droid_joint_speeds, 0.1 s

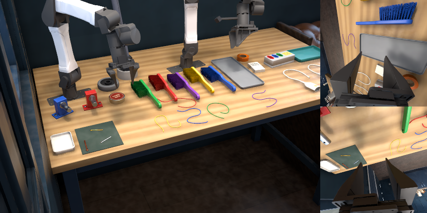R joints 33 -5 104 62 101 42, 311 -137 994, 37 2 -93, 16 98 8, 60. L joints -66 -2 107 77 59 6, 229 457 997, 46 -24 -85, -83 23 -51, 59. Camera 1424 -557 1647, -75 38 -54, 47 88 -2

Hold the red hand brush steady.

[0.64, 0.35, -0.27, 0.11, 0.33, 0.63, 0.20, 0.78, 0.00, -0.13, 0.08, 0.00, -0.72, 0.21]
